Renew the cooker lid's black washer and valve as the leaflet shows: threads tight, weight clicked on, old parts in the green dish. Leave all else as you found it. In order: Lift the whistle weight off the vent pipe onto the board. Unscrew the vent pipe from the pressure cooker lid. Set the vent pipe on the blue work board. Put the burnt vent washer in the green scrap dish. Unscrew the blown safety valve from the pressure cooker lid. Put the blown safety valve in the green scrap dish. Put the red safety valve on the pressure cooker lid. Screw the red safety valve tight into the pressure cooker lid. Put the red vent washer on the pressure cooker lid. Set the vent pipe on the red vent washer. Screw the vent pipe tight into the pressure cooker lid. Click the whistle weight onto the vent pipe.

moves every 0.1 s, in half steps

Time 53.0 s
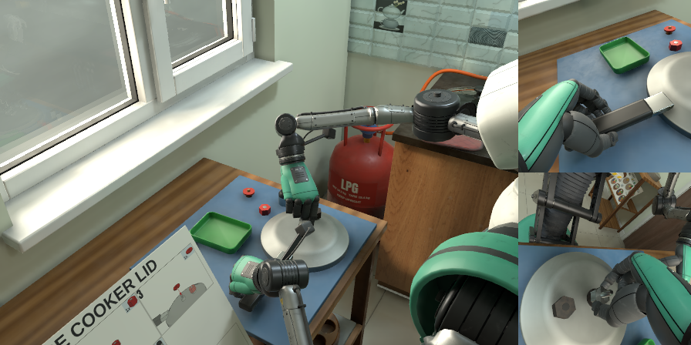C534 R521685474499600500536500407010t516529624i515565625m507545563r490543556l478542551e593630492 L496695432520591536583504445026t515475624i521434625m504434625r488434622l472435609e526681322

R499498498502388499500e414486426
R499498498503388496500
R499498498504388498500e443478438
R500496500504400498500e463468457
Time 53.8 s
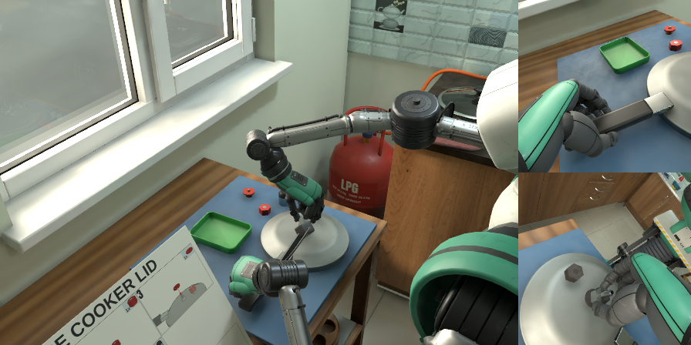C534 R521684474500600500597500476010t515529624i515565625m507545563r490543556l478542551e576624475 L496695432520591536583504445026t515475624i521434625m504434625r488434622l472435609e526681322

hold
Li500516495m500508497r500504499
hold
R501496502
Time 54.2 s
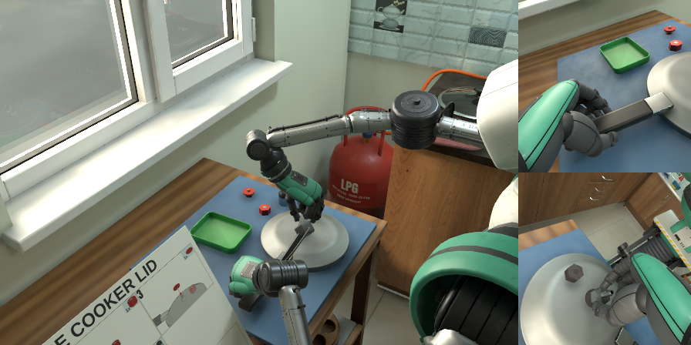C534 R521684474500600500597500476010t515529624i515565625m507545563r490543556l478542551e576624475 L496695432520591536583504445026t515475624i521434625m504434625r488434622l472435609e526681322

hold
hold
hold
R502492499e500488500
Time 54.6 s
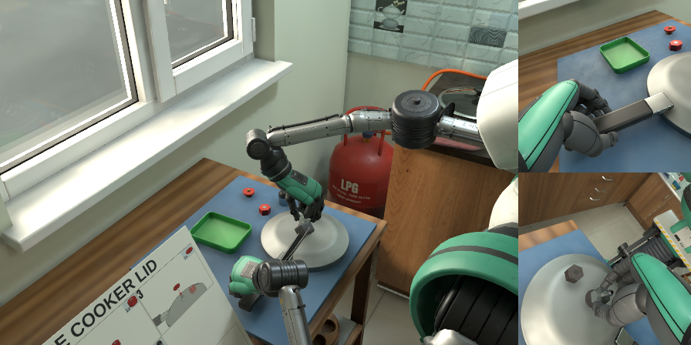C534 R521684474500600500597500476010t515530624i515565625m507545563r490543556l478542551e576623475 L496695432520591536583504445026t515475624i521434625m504434625r488434622l472435609e526681322

R502484499500504500500e500482500
R500484500500526500500e502490504
R498490501500552500500e508502511
R499494503500576500500e522508527
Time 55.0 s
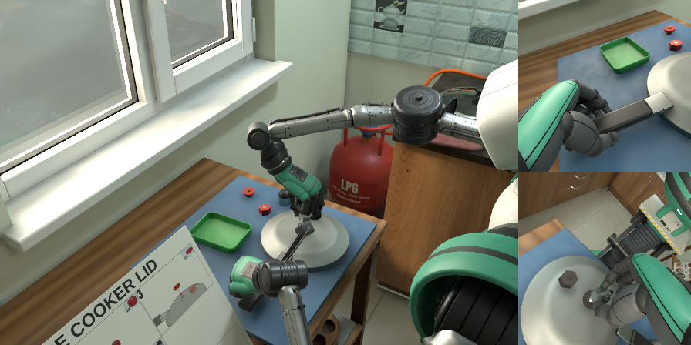C534 R521681474500600501588500453010t515530624i515565625m507545563r490543556l478542551e577622476 L496695432520591536583504445026t515475624i521434625m504434625r488434622l472435609e526681322

R497494504500592500500
R493494508500598500500
R487494509499600503500e549498553
R477494517499600503500e552494549
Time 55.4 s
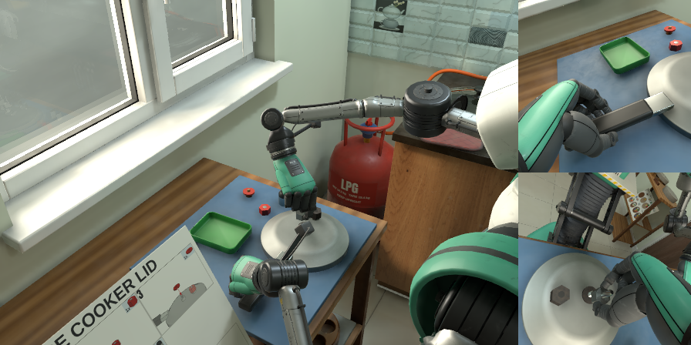C534 R519680476500600501537501407010t515530624i515565625m507545563r490543556l478542551e585623485 L496695432520591536583504445026t515475624i521434625m504434625r488434622l472435609e526681322

R469494526499602503500e552494545
R456498533498602501500e546498534
R449498540499600503500e536494528
R444500544501600502500e533492523
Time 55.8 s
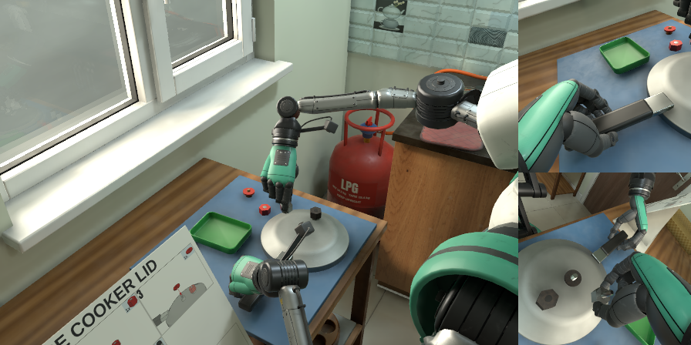C534 R510680483501600500466500406010t515530624i515565625m507545563r490543556l478542551e594622492 L496695432520591536583504445026t515475624i521434625m504434625r488434622l472435609e526681322

R441500546501600502500e527484517
R439498547501600502500
R439500547502600504500
R439504547504600503500
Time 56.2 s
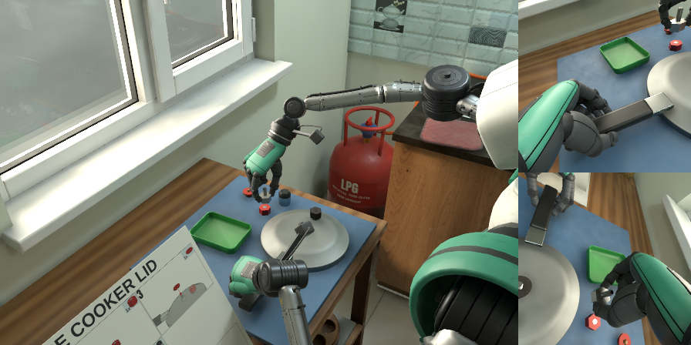C534 R497680493501600499412500452010t515530624i515565625m507545563r490543556l478542551e597618495 L496695432520591536583504445026t515475624i521434625m504434625r488434622l472435609e526681322

R439510547503598501500e477458478
R442522543503584501500e460466465
R450536539504566503500e457494467
R465550528504538503500e464526476
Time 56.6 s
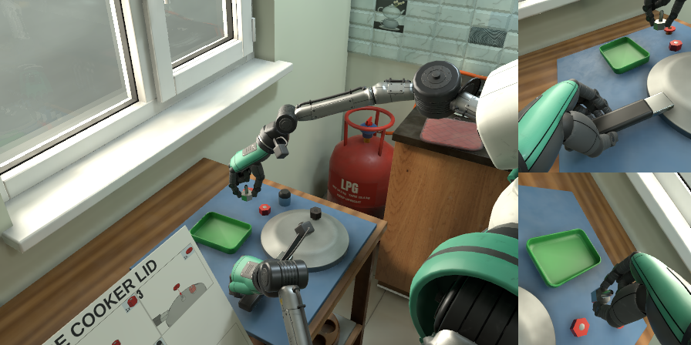C534 R486685501501600499400501505010t515530624i515565625m507545563r490543556l478542551e590614489 L496695432520591536583504445026t515475624i521434625m504434625r488434622l472435609e526681322

R476558518504516503500e473548485
R483552511e481552490
R489542508
R494522506501500502500
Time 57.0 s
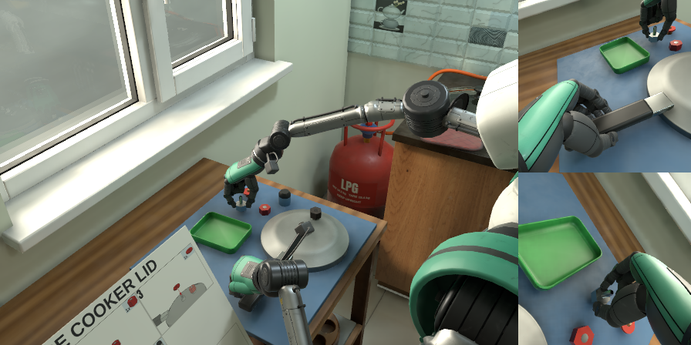C534 R483695504500600500400500508010t515530624i515565625m507545563r490543556l478542551e586623486 L496695432520591536583504445026t515475624i521434625m504434625r488434622l472435609e526681322

R498508501
hold
hold
R500500500
R500502500
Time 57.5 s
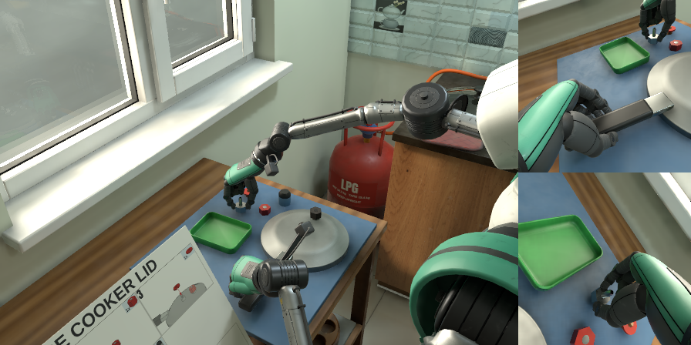C534 R483696504500600500400500508010t515530624i515565625m507545563r490543556l478542551e586624486 L496695432520591536583504445026t515475624i521434625m504434625r488434622l472435609e526681322

R500506500
R500508500
R500508500
R500506500
